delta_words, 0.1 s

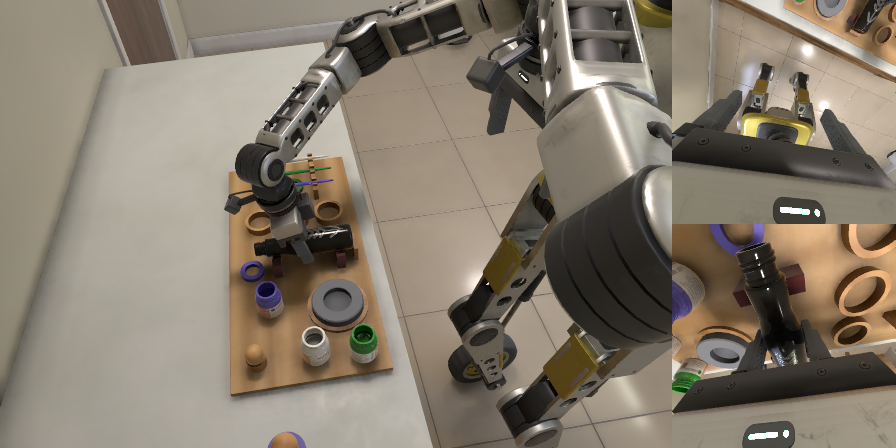R -94 711 601, 24 97 3, -14 0 99, 47. L 198 392 460, 0 100 0, -29 0 96, 110. Base. Camera 763, -4 74 67, 100 5 0

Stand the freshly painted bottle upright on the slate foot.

R right 1 up 29 near 5 tipnear 1 ccw 1 tipleft 3 close 10 L right 0 B500500500
